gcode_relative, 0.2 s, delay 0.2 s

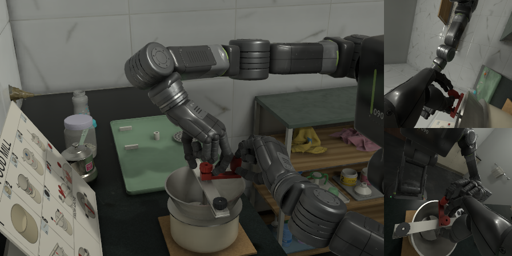R 522 20 173, 0 0 -100, -82 57 0, 34, tips 15 22 124, 24 71 125, 6 72 125, -10 40 66, -22 40 58. L 452 45 179, 44 -79 -43, 38 60 -71, 15, tips 15 -32 124, 24 -62 125, 6 -63 126, -10 -40 65, -21 -39 59. Base. Camera 739 738 589, -23 -88 -41, -97 26 -1

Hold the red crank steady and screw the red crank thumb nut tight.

T1 G91 G1 X1.1 Y0.1 Z-0.3 A-0.1 B0.1 C-0.7 S16.8
T1 M100 (thumb) -0.1 4.9 0.0
T1 M100 (index) 0.0 -3.6 -0.5
T1 M100 (middle) 0.0 -4.2 -0.5
T2 G91 G1 X0.0 Y0.0 Z0.0 A0.0 B0.0 C0.0 S13.7
T2 M100 (middle) 0.0 1.1 -0.1
